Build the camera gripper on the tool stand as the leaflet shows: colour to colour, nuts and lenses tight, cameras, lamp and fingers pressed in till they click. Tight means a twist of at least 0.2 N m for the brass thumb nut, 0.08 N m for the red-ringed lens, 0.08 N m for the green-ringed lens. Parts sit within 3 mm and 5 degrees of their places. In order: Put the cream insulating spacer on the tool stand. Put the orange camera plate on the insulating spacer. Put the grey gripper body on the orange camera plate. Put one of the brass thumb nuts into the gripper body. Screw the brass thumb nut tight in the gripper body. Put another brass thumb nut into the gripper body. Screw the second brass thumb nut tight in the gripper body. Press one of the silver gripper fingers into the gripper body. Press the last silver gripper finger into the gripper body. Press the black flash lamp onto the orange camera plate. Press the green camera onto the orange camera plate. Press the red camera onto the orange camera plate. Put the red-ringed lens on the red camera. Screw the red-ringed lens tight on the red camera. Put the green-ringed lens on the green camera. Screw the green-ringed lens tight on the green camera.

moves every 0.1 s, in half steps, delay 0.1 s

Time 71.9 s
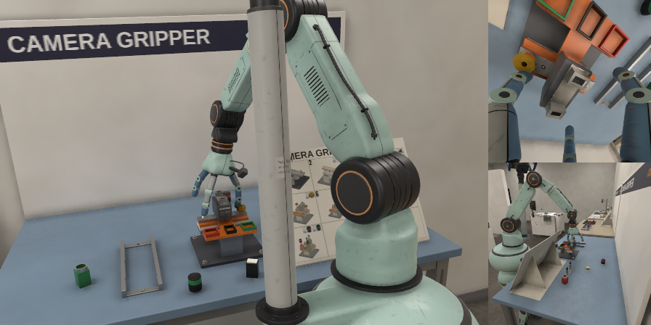C517 R477609519479598494407479470140t500426648i569540646m431540647e531488472

R516500469t500493498
R494498469t500499500
R474500472t500503501
R461500477
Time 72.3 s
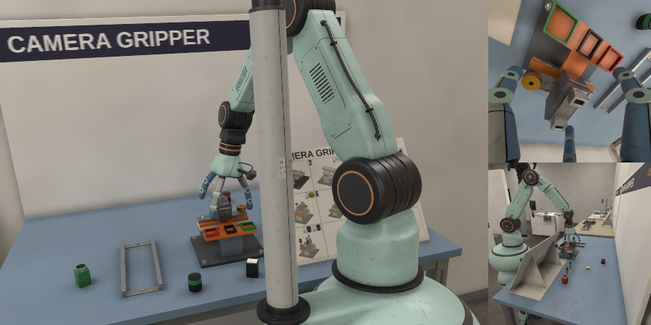C517 R480609512480598494407479471142t500416646i569540646m431540647e531487469

R454500490t500505502
R452500505t500509503
R463500523t500509503
R484502531
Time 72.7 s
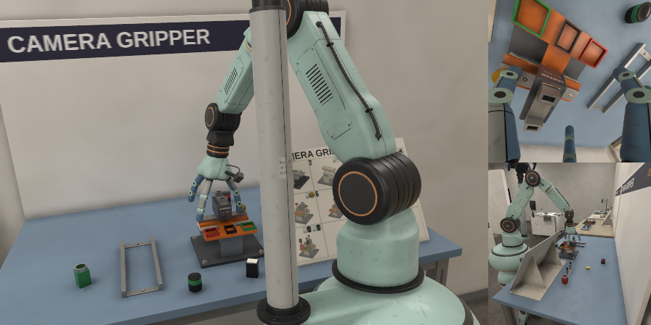C517 R471609511480598494406480472142t500420647i569540646m431540647e527489470

R509502533t500501500
R528500528t500498499
R541498520
R546500510t500495499
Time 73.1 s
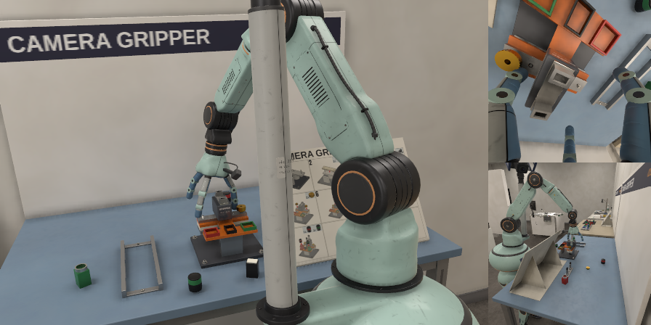C517 R473609517480598494407479471139t500427648i569540646m431540647e529490473

R546502494t500490497
R539500477t500488497
R516500467t500493498
R492500469t500499500
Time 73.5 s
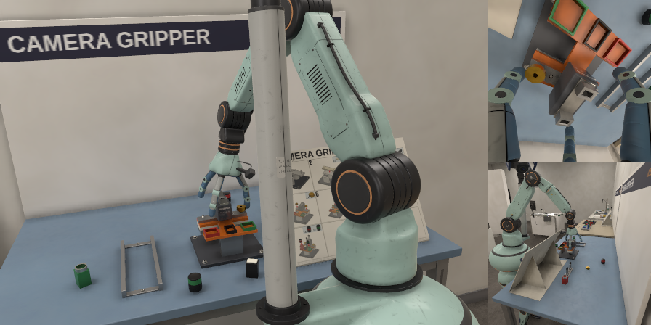C517 R481609516480598494407479470142t500418646i569540646m431540647e532487471

R472502474t500503501
R461500477
R454500490t500506502
R452500505t500509503
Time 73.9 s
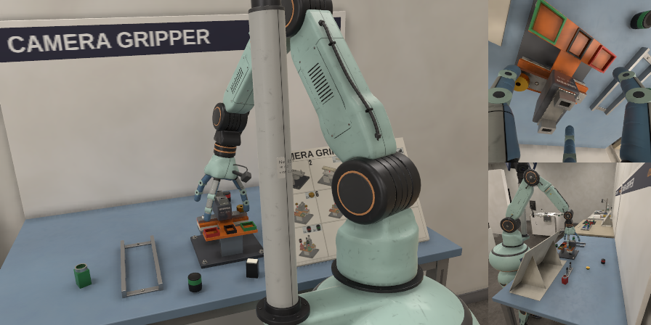C517 R476610510480598494406479472142t500413644i569540646m431540647e529487469

R465500522t500509503
R484500531
R509500533t500500501
R526500528t500498499
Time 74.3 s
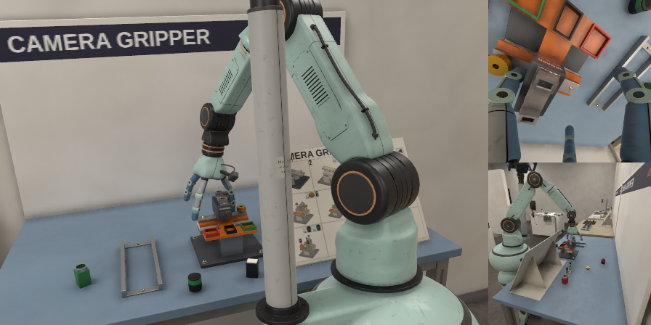C517 R470610515480598494406479471142t500423647i569540646m431540647e527490472

R538500519
R546500510t500495498
R546502494t500490497
R539502477t500488496
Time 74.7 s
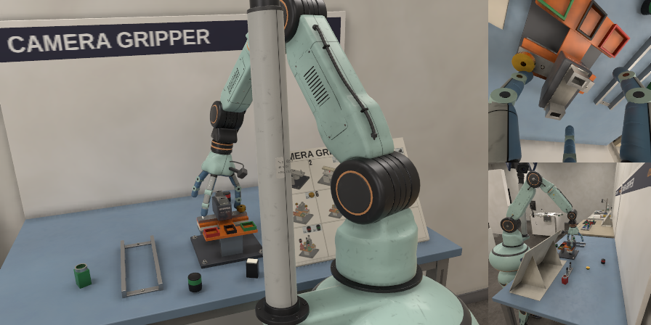C517 R477610519479598494407479470139t500427649i569540646m431540647e531489473

R518500466t500492497
R493498467t500499500
R472500472t500502501
R459502480
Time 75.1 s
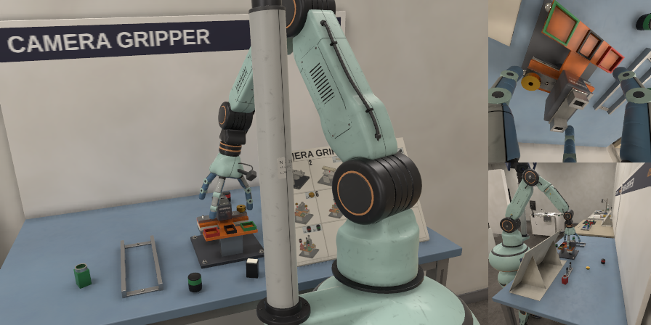C517 R480610512480598494407479471142t500416645i569540646m431540647e531487469

R454500492t500505502
R454500506t500509503
R465500522t500509503
R484502531t500506502
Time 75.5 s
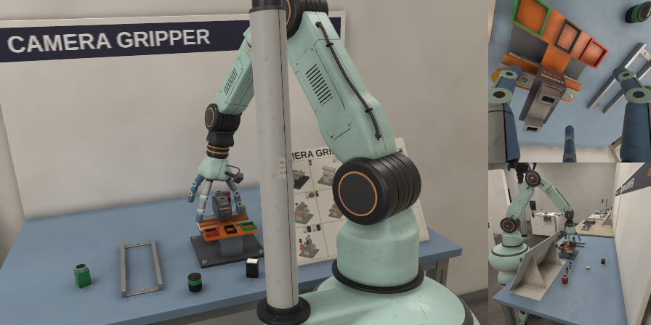C517 R471610511480598494406480472142t500419646i569540646m431540647e527489470

R508500531t500500501
R526500528t500498500
R539500521
R549500512t500496498
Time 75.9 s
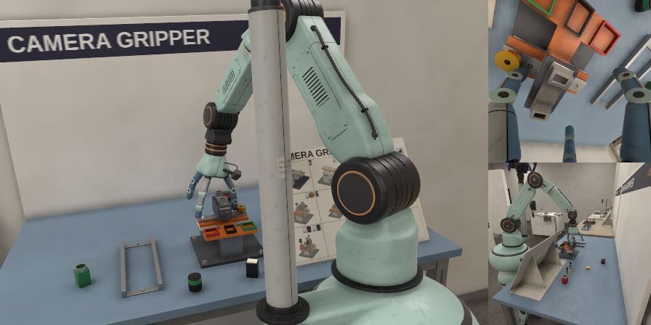C517 R473610517480598494407479471140t500426649i569540646m431540647e528490473

R550502495t500491497
R545502482t500489496
R528500482t500493497
Rt500499499
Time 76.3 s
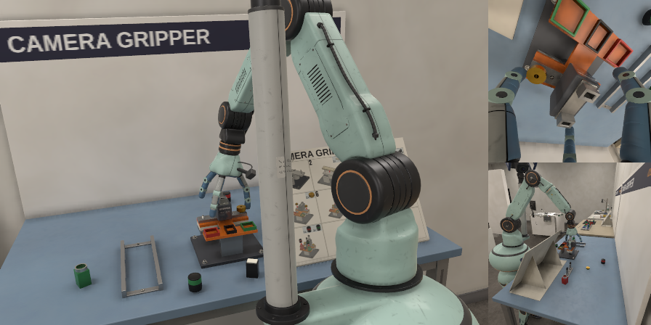C517 R482610517480598494407479470142t500419646i569540646m431540647e533487471

Rt500502501
R499500502
R499500498
R490500484
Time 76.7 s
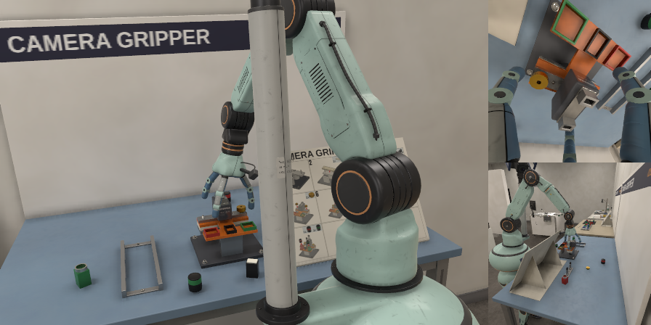C517 R483610516480598494407479471142t500419646i569540646m431540647e532487471

R478500473
R467500472
R459500478
R454500492t500506502
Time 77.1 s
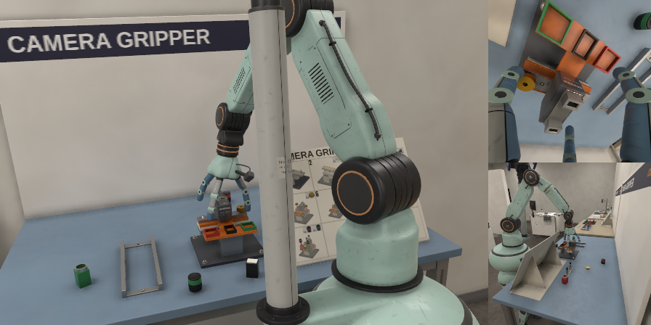C517 R478610511480598494406479471142t500414644i569540646m431540647e530487469

R452500507t500509503
R463500524t500509503
R484502531
R510500530t500499500
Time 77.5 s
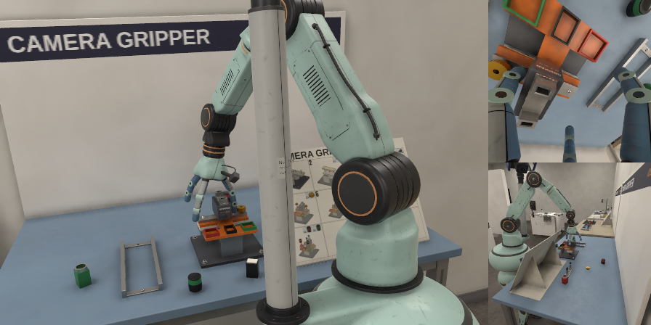C517 R469610513481598494406480472142t500422647i569540646m431540647e526490472

R528498528
R539500521
R546502510
R546502494t500492497
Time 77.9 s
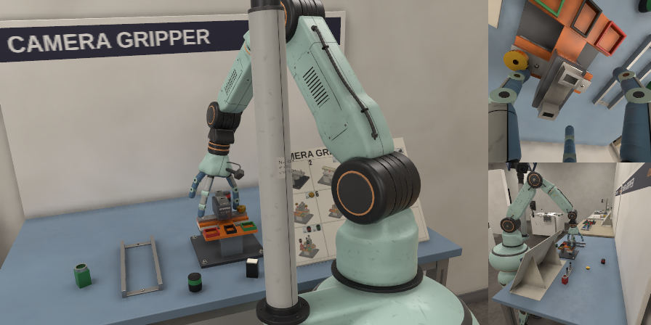C517 R475610519480598494407479470139t500427649i569540646m431540647e529489473

R537500477t500491497
R516500469t500494498
R494500469t500499500
R472500472t500502501
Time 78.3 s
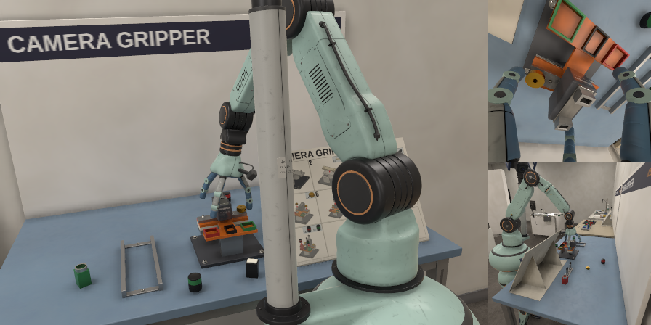C517 R481610514480598494407479471142t500417646i569540646m431540647e532487470

R459500478t500503501
R454500492t500506502
R452500507t500510503
R463500523t500509503
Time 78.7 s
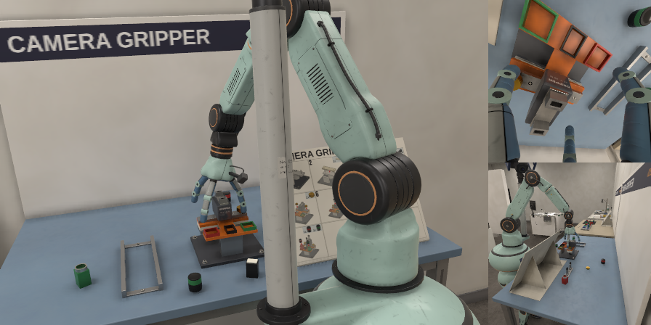C517 R473610510481598494406480473142t500415645i569540646m431540647e527488470

R484502531t500506502
R509500533t500500501
R528498528t500498499
R541500520
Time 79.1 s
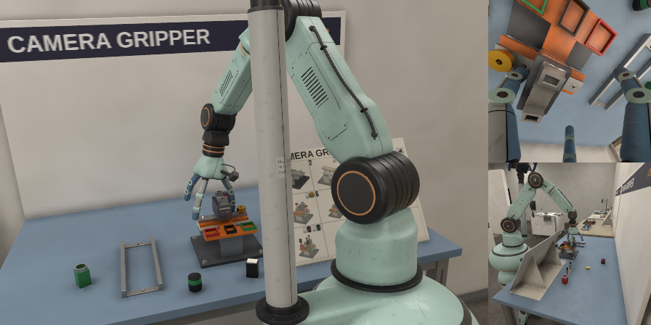C517 R471610516480598494407479471142t500422648i569540646m431540647e527490473

R546502510t500495498
R548500495t500491498
R545498484t500488497
R532498481t500488496
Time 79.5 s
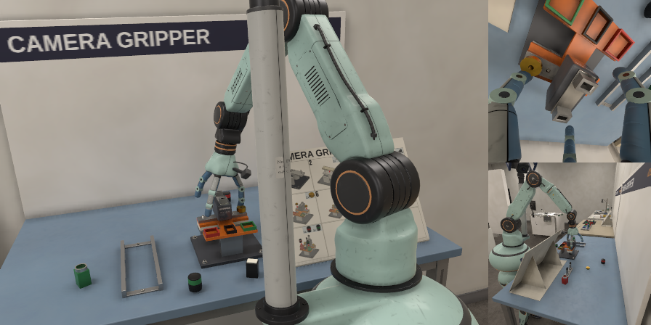C517 R480610518480598494407479469142t500423648i569540646m431540647e532488472

Rt500498499
Rt500502500
Rt500503501
Rt500502501
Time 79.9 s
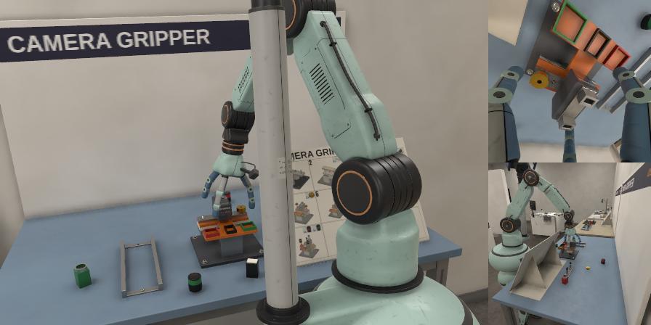C517 R482610517480598494407479471142t500418646i569540646m431540647e532487472

hold
R506496500499502498500t500513500i489494500m510494500
R518486505499504496500t500512500
R532470510500506494500t500511500i490494500m509494500
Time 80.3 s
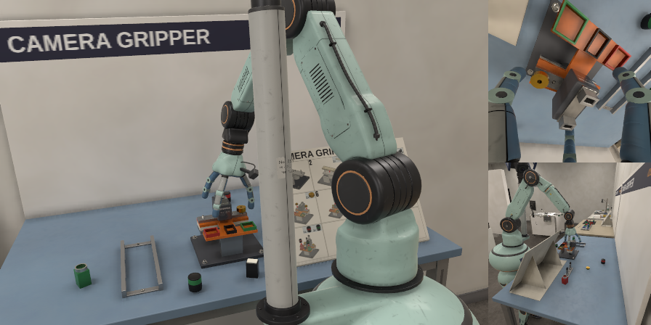C517 R483609517481598494406480472131t500426647i564537647m436537647e533487471

R541456514501510489500t500506500i491494500m509495500
R541448514500518485500t500505500i490494500m509495500
R533450514500530484500t500505500i490494500m510495500
R524462512500544484500t500506500i490495500m509495500
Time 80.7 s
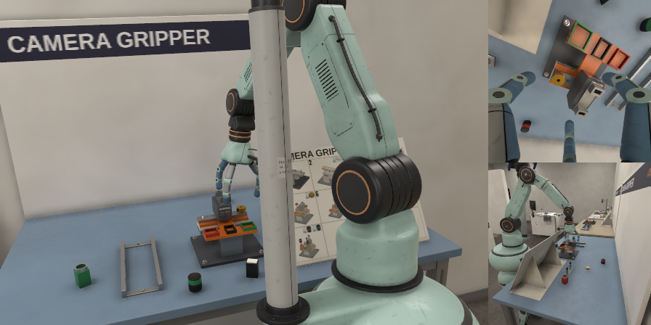C517 R492599520488599496402488483107t500436647i552529647m447531647e538483466

R513478509498556486500t500507500i490494500m509494500
R506490507497568488500t500508500i490494500m510494500
R502498506497574490500t500509500i490494500m510494500
R499502504497578495500t500509500i489494500m510494500
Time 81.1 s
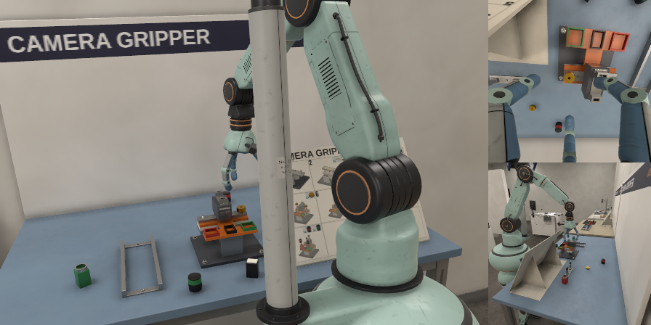C517 R495595522497600497404497528084t500444647i540523647m458524647e538483466

R499506502497578497500t500509500i489494500m511494500
R501510502496580499500t500510500i489494500m511494500
R501512502494578502500t500512500i490494500m511494500
R504518501494578500500t500512500i495497500m505497500
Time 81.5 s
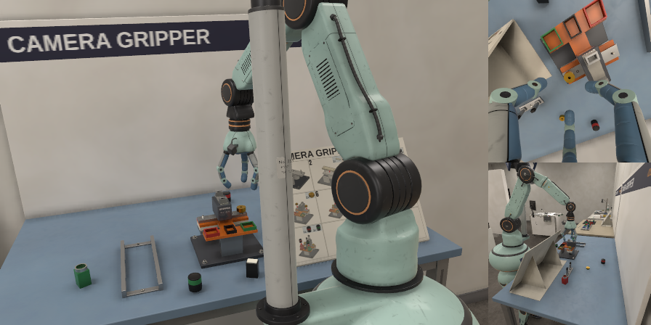C517 R495596522497600496436501577058t500456647i528516647m470517647e537484467

R506526498492576500500t500513500i496498500m505497500
R505532497490568503500t500512500m504498500
R505536495490554503500t500507498i488493496m512493496
R503538495490538503500t500505500i499499500m502499500
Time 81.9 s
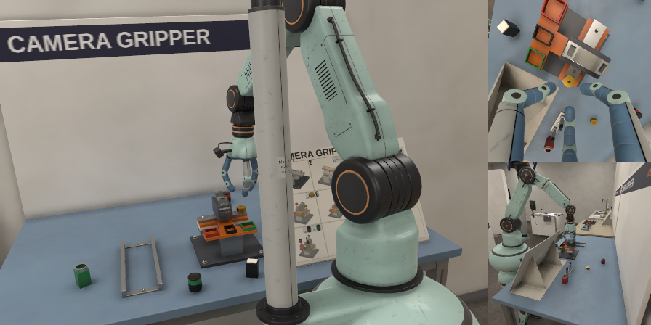C517 R496602522493599492484507599039t500471647i523513647m476514647e537486471

R503540497489524505500t500502500
R501538498489514507500m496502501
R499532498491506506500
R498524499495500505500i501501500
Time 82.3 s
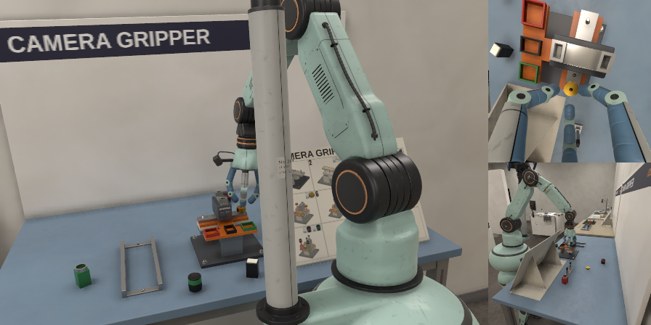C517 R496611521487598485501515599035t500474647i522512647m478513647e535489477

R498520499497496505500
R498514499497496505500
hold
hold
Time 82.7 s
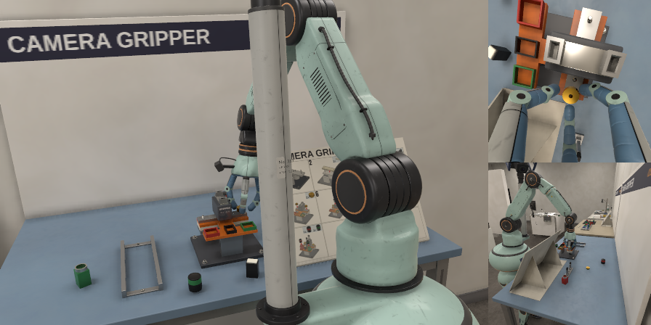C517 R495614521484597482499518598036t500474647i522513647m478513646e535491479

hold
R498500501500492500500t500505500i496497500m504498500
R499502502500486500500
R499502502500486500500t500505500i496497500
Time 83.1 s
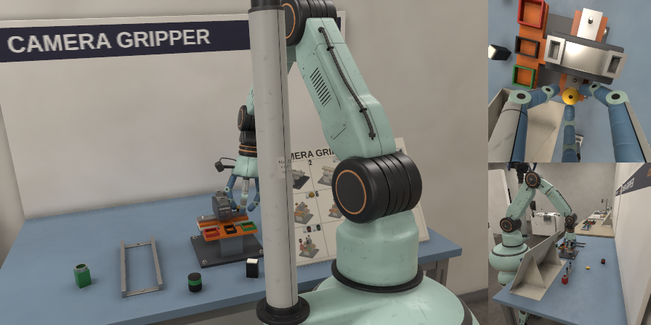C517 R495614521485597482495517598032t500476647i521512647m479512646e535492479

R499500502500488500500t500505500i495498500m504498500
Rt500505500i495498500m504498500
Rt500501500i499500500m504498500
R500500500t500500499m504498500
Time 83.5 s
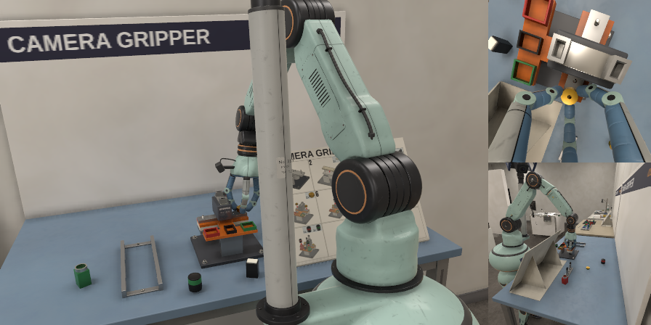C517 R495615521486597481488517598023t500480647i517510647m483510646e534492480

Rm504498500
Rt500502499i498498499m500499500
Rt500508498i491494496m506496497
R500500500500504500500t500514495i484490492m513492492
R500500500500508500500t500515493i482490490m516491490
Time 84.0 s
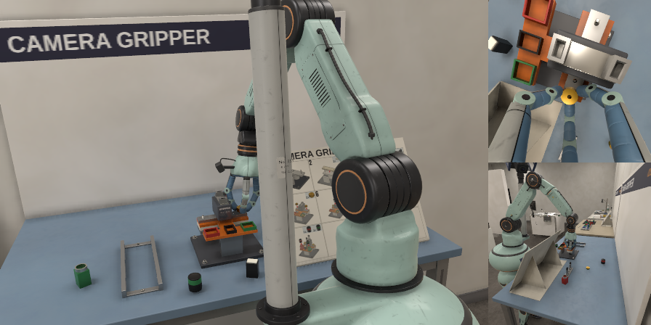C517 R495615521486597481489517598021t500481647i517510647m485508647e534492480

R499500498500510500500t500511495i486492493m513493493
R499500498500510500500
R500500500500510500500m512492493
R500500500500510500500
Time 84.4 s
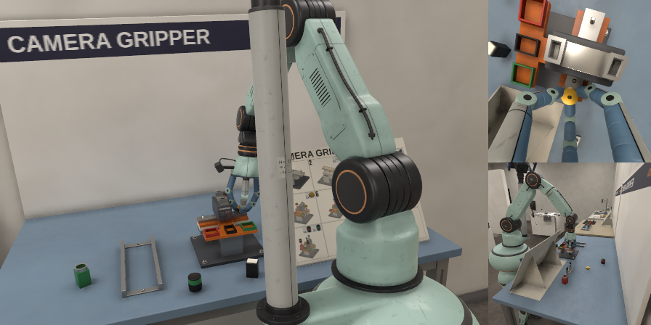C517 R495615521485597482496517598020t500482647i516509647m486509646e535492479

R499498498500510500500
R499500498500510500500
R499500498500512500500t500512494i483492491m513489491
R499500498500512500500t500514494i481491490m514488491
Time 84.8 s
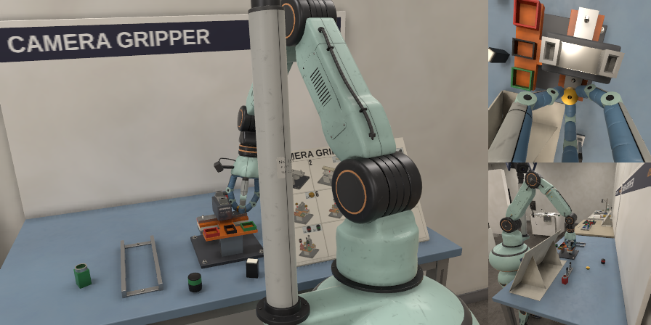C517 R495615521484597484503517598020t500482646i517509647m487510646e535491479

R499500498500510500500t500515493i479490488m516487489
R499498498500510500500
R500498500500510500500
R499500498500512500500m515486489
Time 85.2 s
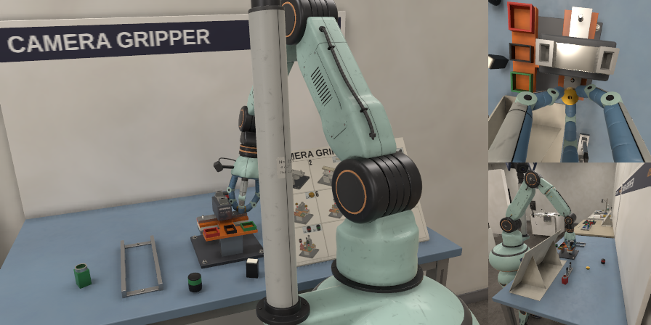C517 R495615521483597485511517598019t500482646i517509647m487510646e535490478

R499500498498512501500
R499498498498510501500
R499498498500510500500
R499498498500512500500
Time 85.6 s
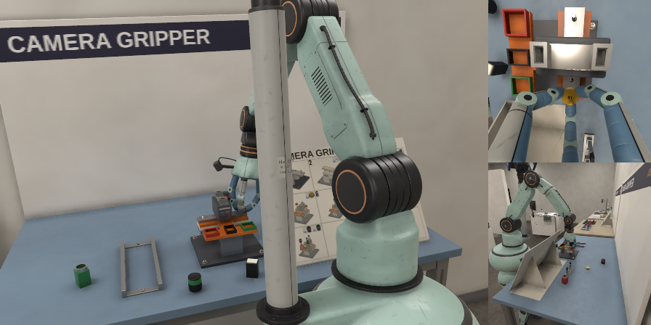C517 R495615521482597486519517597019t500482646i517509647m487510645e536490478

R499498498500512500500i478491488m514485490
R499500498500510500500
R499498498500510500500
R499498498500512500500
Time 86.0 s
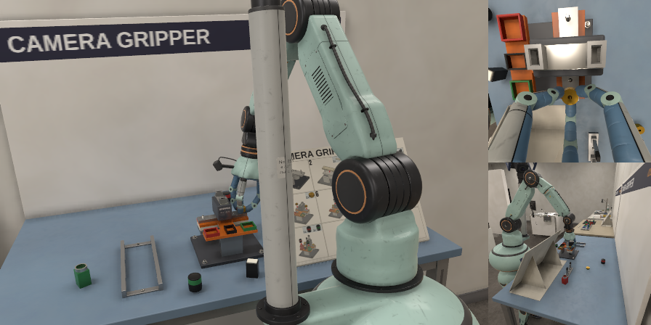C517 R495615520481597488526517595019t500482646i517509647m487510645e536489477

R499500498500512500500i478492488
R499498496500512500500
R499498496500512500500
R499500498498510501500
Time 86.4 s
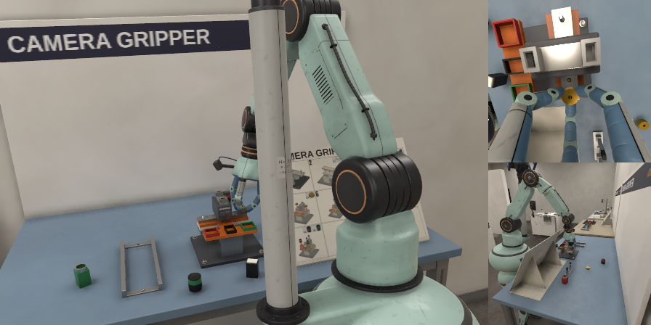C517 R495615520480597490534517592019t500483646i516510647m487510646e537489476

R499500498498510501500i478492488m514484489
R499500496500512500500
R499498496500512500500
R499498496500510500500i477493488m513483489
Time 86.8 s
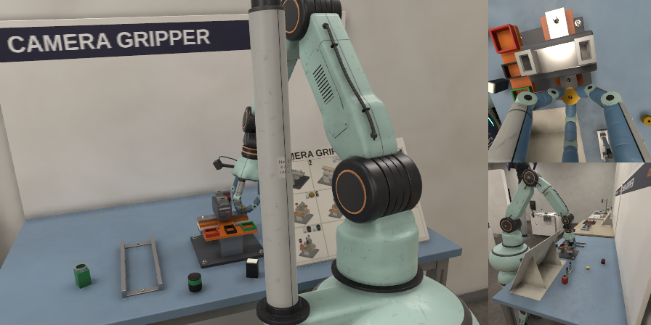C517 R495615520479597491541517590019t500483646i517509647m487510646e537488476

R499500498500508500500
hold
Rt501513494i476495488m512481490
hold
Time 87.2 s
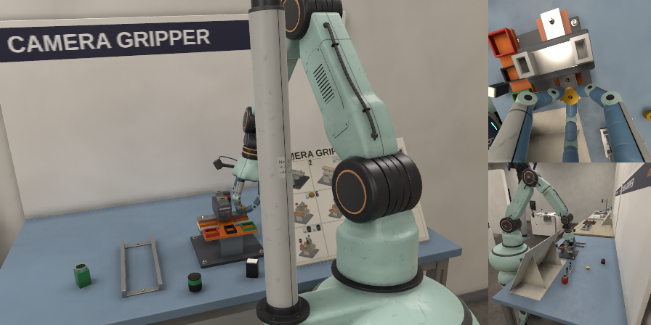C517 R495615520479597492545517588019t500483646i518509647m488511646e537488475

R499498498498500501500t500510495i481496491m512489492
R499500498498498501500t500503499i493499498m503495498
R499500498500496500500t500499500i501500500m499501500
R498500499500494500500t500496500i502501500m497501500
R498500501498490501500t500495500i504502500m495502500
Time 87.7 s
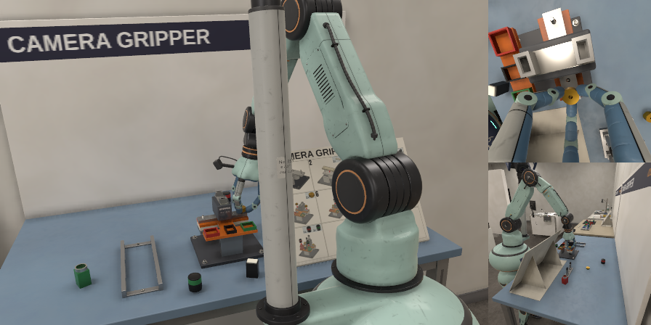C517 R495615520479597492542517589022t500482646i519510648m487512646e537488476

R500500500498486501500t500492500i505503499m492502500
R501500502500482500500t500495500i504503499m491501500
R499500502500476500500t500497500i501502499m494500500
R499500502500472500500m497499501
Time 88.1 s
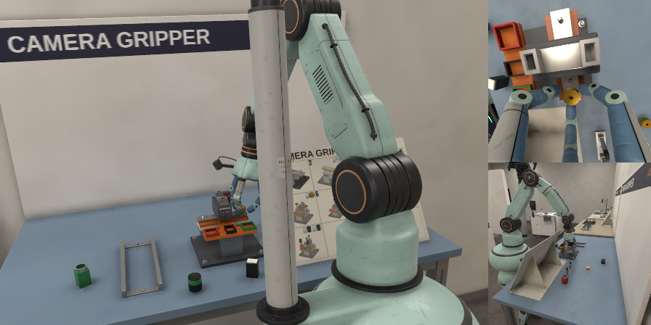C517 R495614520480597489531517593035t500475646i524513647m479514646e536489477

R499500504500470500500i499500500
R499500504500470500500
R501500502500470500500
R499500502500472500500
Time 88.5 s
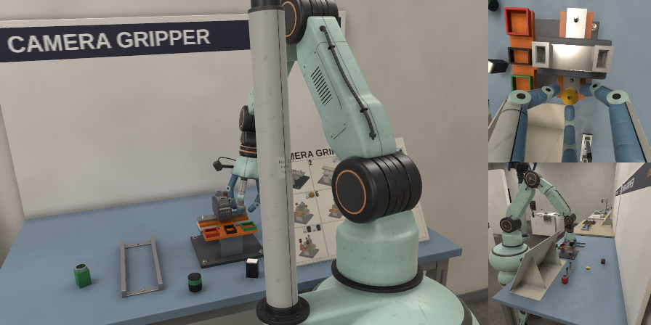C517 R495614521483597484509517598036t500474646i523513646m477513647e535491478

R499500502500482500500
hold
R500500500
hold
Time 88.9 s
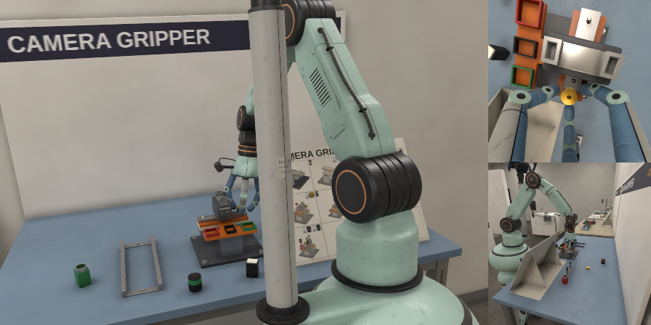C517 R495615521485597483498517598036t500474646i523513646m477513647e535491479

R500500500500500500500t500504500i496498500m505497500
R500500500500494500500
R500500500500488500500t500504500i496498500m505497499
R500500500500486500500t500504500i496498500m505497499
R500500500500488500500t500504500i496498500m505497500
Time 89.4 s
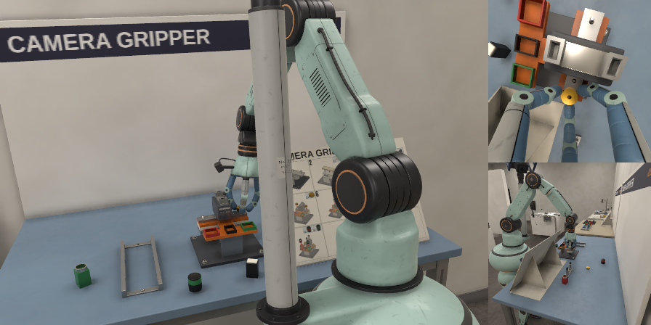C517 R495615521486597482492517598027t500478646i519511646m482510647e534492479

Rt500500501i496497500
R500500500500498500500t500499500i501500500m504498500
Rt500504498i496497498m504498498
Rt500511496i488493494m511494494
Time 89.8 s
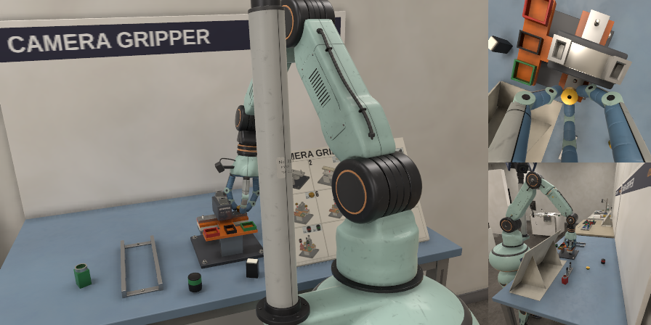C517 R495615521487597481488517598021t500481647i517510647m485508647e534492480

Rt500513495i485491492m514493492
Rt500511495
R500500500500502500500m514492492
R500500500500506500500i485492493
R500500500500508500500
R500500500500508500500
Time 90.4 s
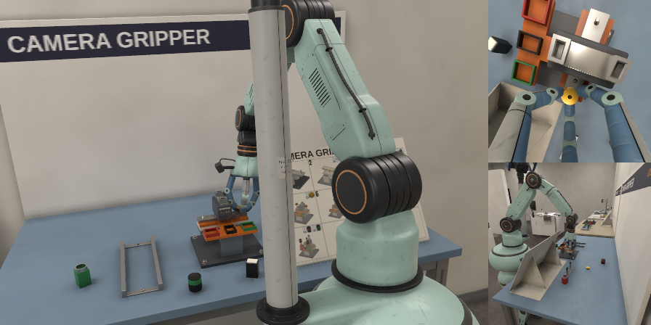C517 R495615521486597482491517598021t500481646i517510647m486508647e534492479

R500500500500508500500
R500500500498508501500t500512495i483492491m515491491
R500500500498508501500t500513494i480492490m516490490
R500500500500508500500t500514493i478491488m518488488
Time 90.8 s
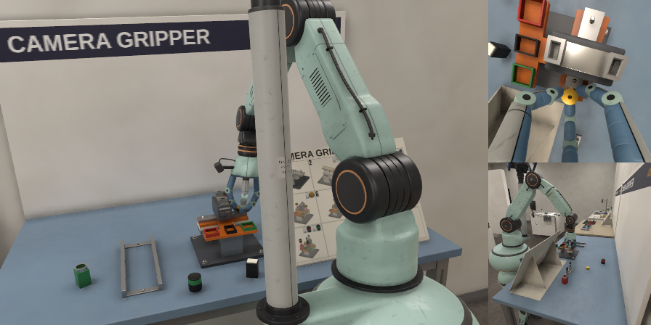C517 R495615521485597482497518598021t500481646i518509647m487509646e535492479

R500500500501508502500
R500500500501508502500
R500500500500508500500
R500500500500508500500
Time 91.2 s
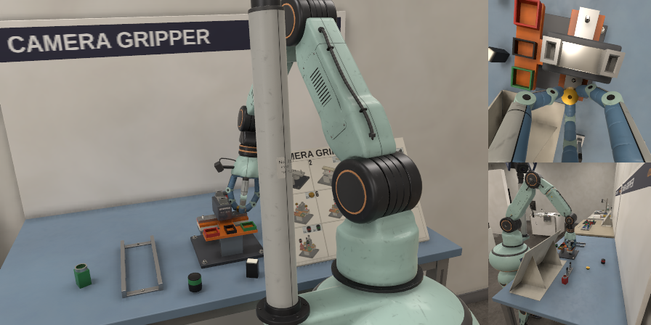C517 R495615521484597484502517599020t500481646i518509647m487509646e535491479

R500500500500510500500
R500500500498510501500i478492488m516487489
R500500500498508501500
R500500500500508500500
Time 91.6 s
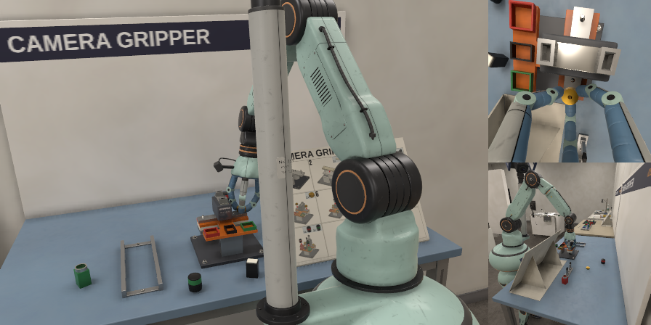C517 R495615521483597484509517598020t500481646i518509647m487509646e535491478

R499500498500508500500
R499498498500508500500
R500498500500508500500i477493488m515485489
R500500500500508500500
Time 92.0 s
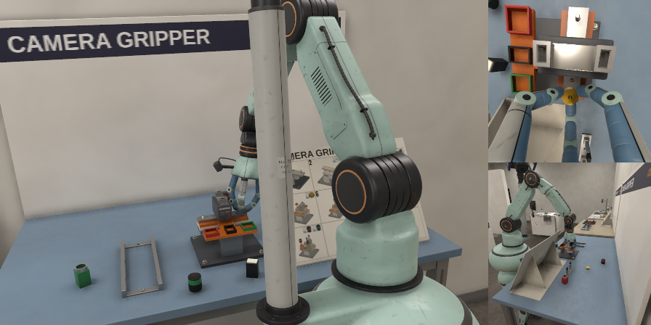C517 R495615521482597486514517598020t500482646i517509646m488510646e536490478

R499500498500508500500
R499498498498508501500
R499498498498510501500
R499500498500510500500m513484490
